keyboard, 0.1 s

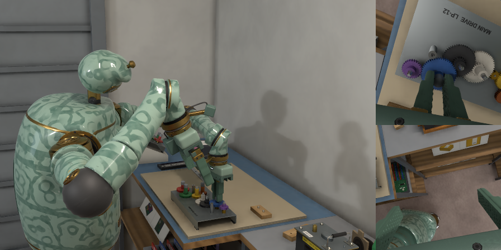R 27 364 1000, 39 91 14, 35 0 -94, 110. L 102 591 1377, 1 100 0, -51 0 86, 14. Base. Camera 680, 0 24 97, 100 0 0

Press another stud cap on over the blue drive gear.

L> r4 x14
